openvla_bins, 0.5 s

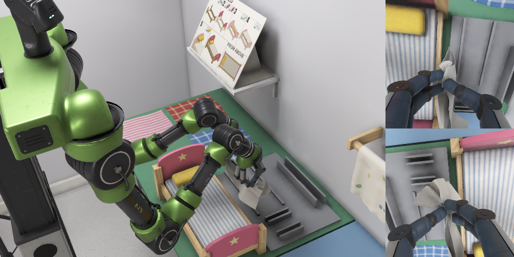R 194 180 1497, 10 78 62, -90 34 -27, 0, tips 0 -12 143, 12 0 145, -12 8 143. L 131 98 1610, 11 78 62, 90 -34 27, 0, tips 0 0 140, 12 -17 145, -12 -15 145. Base. Camera 1292, -8 -79 -61

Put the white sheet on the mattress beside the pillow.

106 149 127 133 135 120 0 128 128 128 128 128 128 128 128 128 107 149 127 133 134 119 0 128 128 128 128 128 128 128 128 128 128 128 128
